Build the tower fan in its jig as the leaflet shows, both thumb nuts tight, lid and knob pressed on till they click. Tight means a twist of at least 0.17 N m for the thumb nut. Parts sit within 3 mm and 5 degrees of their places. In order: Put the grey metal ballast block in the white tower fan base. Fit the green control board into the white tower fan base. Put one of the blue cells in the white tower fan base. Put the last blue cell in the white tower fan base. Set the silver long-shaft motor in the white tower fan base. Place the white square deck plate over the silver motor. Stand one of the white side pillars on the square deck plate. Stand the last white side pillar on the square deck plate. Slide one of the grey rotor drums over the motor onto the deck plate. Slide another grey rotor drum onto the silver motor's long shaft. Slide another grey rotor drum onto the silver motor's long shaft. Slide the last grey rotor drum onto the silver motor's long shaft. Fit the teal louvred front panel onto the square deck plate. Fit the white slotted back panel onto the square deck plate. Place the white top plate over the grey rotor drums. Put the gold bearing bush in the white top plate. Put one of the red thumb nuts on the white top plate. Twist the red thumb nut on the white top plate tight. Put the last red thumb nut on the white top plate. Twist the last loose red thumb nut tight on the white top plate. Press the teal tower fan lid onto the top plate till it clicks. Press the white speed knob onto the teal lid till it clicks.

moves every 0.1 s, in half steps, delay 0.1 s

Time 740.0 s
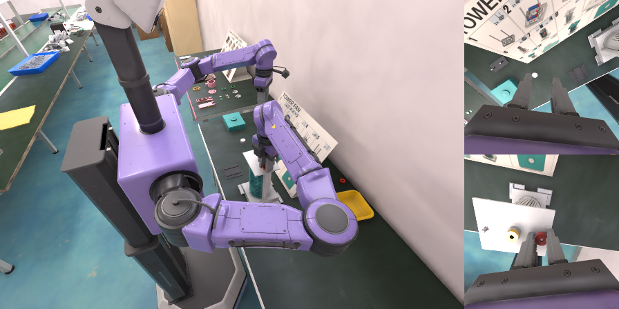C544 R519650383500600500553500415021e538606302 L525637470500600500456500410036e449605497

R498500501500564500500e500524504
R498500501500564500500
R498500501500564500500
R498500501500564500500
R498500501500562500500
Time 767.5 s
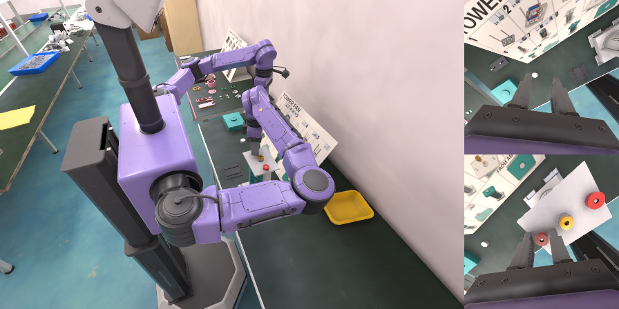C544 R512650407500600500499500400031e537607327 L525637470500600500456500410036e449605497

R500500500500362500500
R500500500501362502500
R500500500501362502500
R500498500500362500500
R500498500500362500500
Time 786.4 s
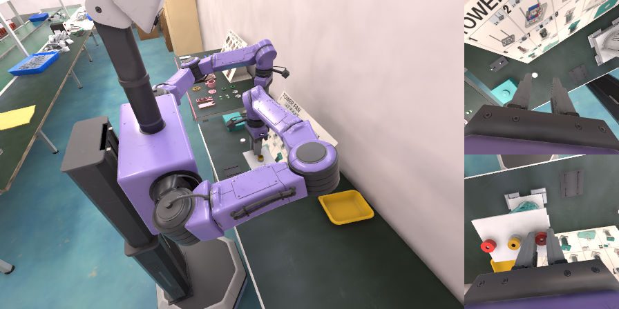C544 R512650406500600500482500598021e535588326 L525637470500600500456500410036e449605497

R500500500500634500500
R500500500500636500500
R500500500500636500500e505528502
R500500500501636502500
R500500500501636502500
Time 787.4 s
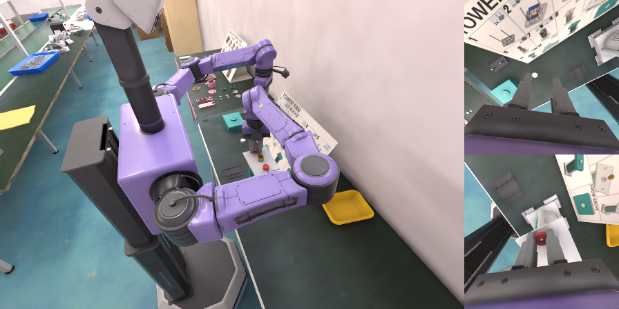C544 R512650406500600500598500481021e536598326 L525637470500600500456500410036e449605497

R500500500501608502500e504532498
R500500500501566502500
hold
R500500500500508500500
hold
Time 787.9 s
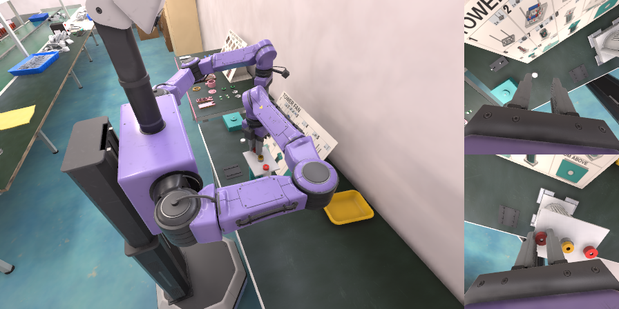C544 R512650406500600500571500430021e537602327 L525637470500600500456500410036e449605497

hold
R500500500500520500500
R500500500500540500500
R500500500500558500500
R500500500500564500500
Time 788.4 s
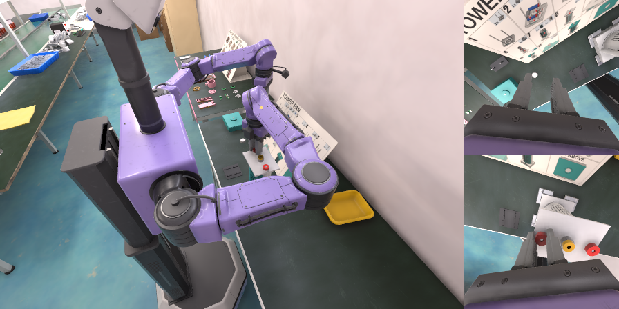C544 R512650406500600500561500421021e537603327 L525637470500600500456500410036e449605497

R500500500500564500500
R500500500500564500500
R500500500500564500500
R500500500500564500500
R500500500500564500500
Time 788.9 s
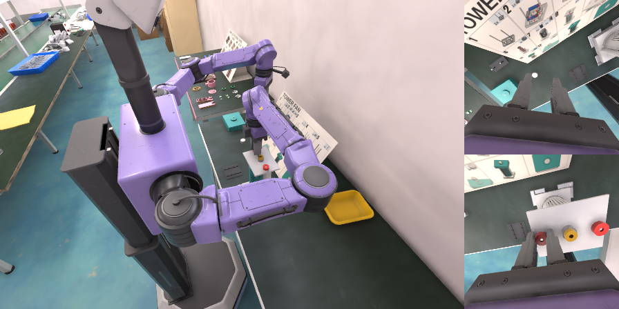C544 R512650406500600500519500402021e537606327 L525637470500600500456500410036e449605497

R498500501500564500500
R498500501500564500500
R498500501500566500500
R500500500500566500500
R500500500500566500500
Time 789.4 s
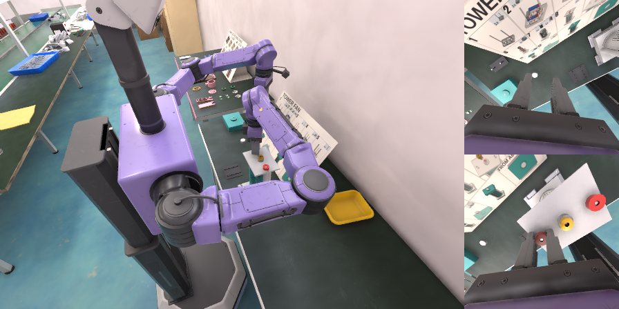C544 R512650406500600500473500404021e537610328 L525637470500600500456500410036e449605497

R500500500500564500500
R500500500500562500500
R498500501500550500500
R498500501500538500500
R498500501500528500500e498516501
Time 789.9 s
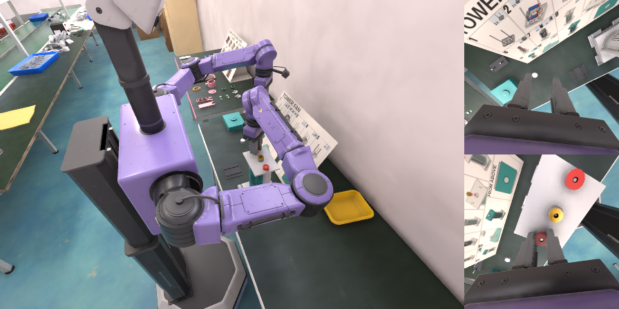C544 R512650406500600500435500424021e536613328 L525637470500600500456500410036e449605497

R500500500500524500500
R500500500500522500500
R500500500500522500500
R500500500500522500500
R500500500500522500500
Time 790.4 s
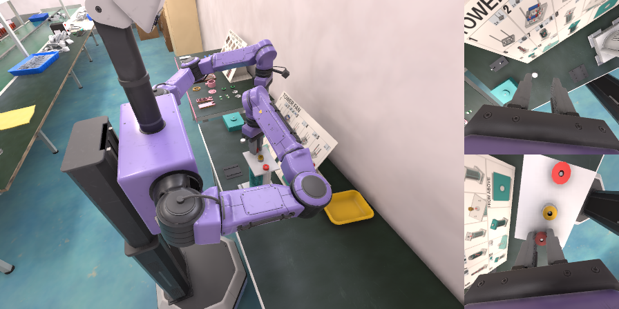C544 R512650406500600500424500435021e536615329 L525637470500600500456500410036e449605497

R498500501500522500500
R498500501500522500500
R500500500500522500500
R500500500500522500500
R500500500500524500500
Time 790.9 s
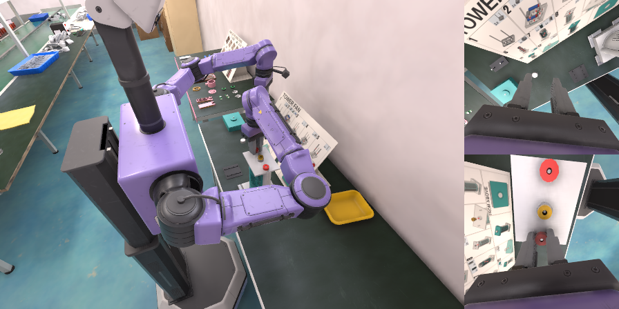C544 R512650406500600500415500448021e536616329 L525637470500600500456500410036e449605497

R500500500500524500500
R500500500500524500500
R500500500500522500500
R500500500500522500500
R500500500500522500500
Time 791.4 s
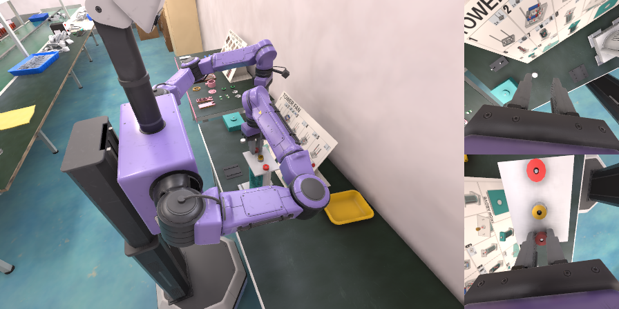C544 R512650406500600500408500460021e536617329 L525637470500600500456500410036e449605498

R500500500500524500500
R500500500500524500500
R500500500500524500500
R500500500500522500500
R500500500500522500500
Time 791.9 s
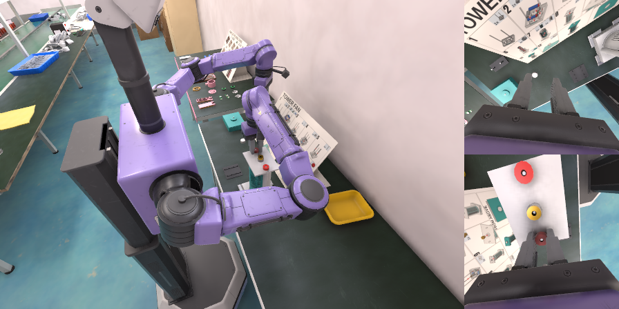C544 R512650406500600500403500477021e535619329 L525637470500600500456500410036e449605497

R500500500500500500500
hold
hold
hold
hold
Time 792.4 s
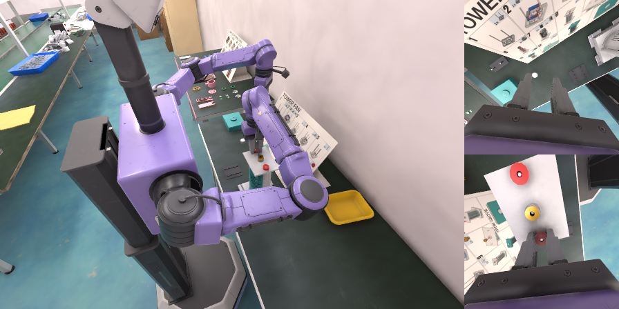C544 R512650406500600500402500479021e535619329 L525637470500600500456500410036e449605497

R500500500500498500517
hold
hold
hold
hold
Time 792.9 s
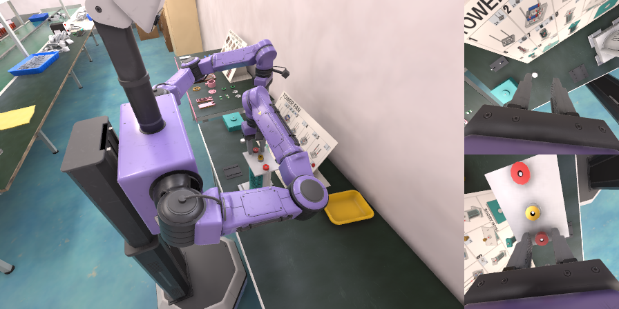C544 R512650406500600500402500478038e535619329 L525637470500600500456500410036e449605497

hold
R501476497 L488516520500500500525
R505450493500498500500 L472532542
R523428474500492500500 L455554569
R541424453500484500500 L446564585
R562430429500478500500 L441572594500502500500
R574444413500474500500 L441574594
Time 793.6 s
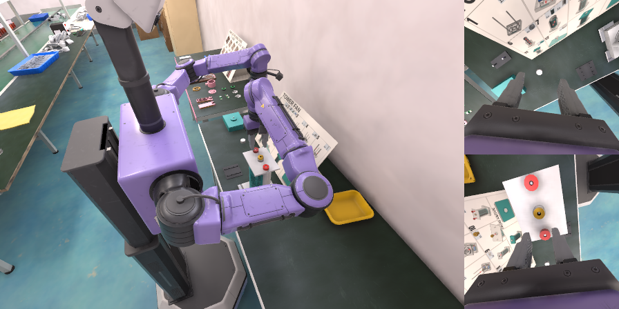C544 R516639402500600500404500473038e537610323 L518646481500600499456500410061e436608501

R581474405500472500500 L439574595
R583506404499472498500 L439574595
R579540411499472498500 L439574598
R575564415497474499500 L439574598500502500500
R572580419498476501500 L439574598
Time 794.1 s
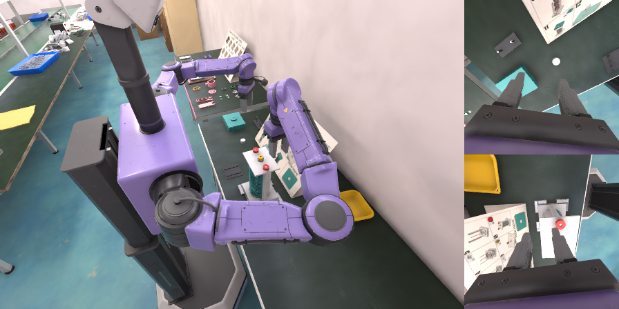C544 R533638383501600501411501454038e537609301 L506661501500600499455499411061e421609501

R571584420498476501500 L439574595
R569586421500476500500 L439574595
R569584421499476498500 L443572593
R569584421499476498500 L448562582
R569584421499476498500 L459548564
